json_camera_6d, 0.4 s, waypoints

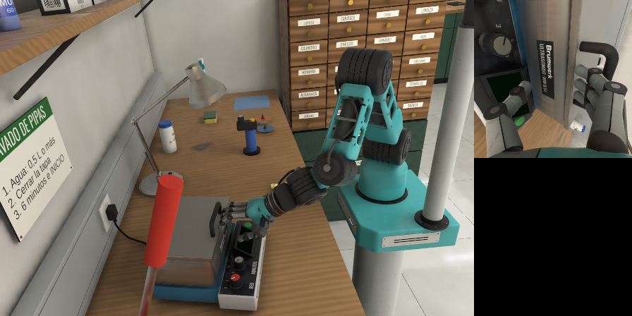R -10 180 924, -74 51 43, -66 -68 -32, 54, tips 0 -36 122, 19 33 123, 0 34 123, -19 34 123. Camera 740, -9 -87 -48
{"arm": {"position": [-0.010, 0.180, 0.924], "rotation": [-0.125, 0.519, -0.845, -0.656, -0.682, -0.322], "gripper": 0.054, "thumb": [0.000, -0.036, 0.122], "index": [0.019, 0.033, 0.123], "middle": [0.000, 0.034, 0.123], "ring": [-0.019, 0.034, 0.123]}}

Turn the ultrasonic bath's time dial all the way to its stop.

{"arm": {"position": [0.008, 0.181, 0.909], "rotation": [0.197, 0.689, -0.697, -0.778, -0.323, -0.539], "gripper": 0.041, "thumb": [0.000, -0.029, 0.122], "index": [0.019, 0.027, 0.123], "middle": [0.000, 0.028, 0.123], "ring": [-0.019, 0.028, 0.123]}}
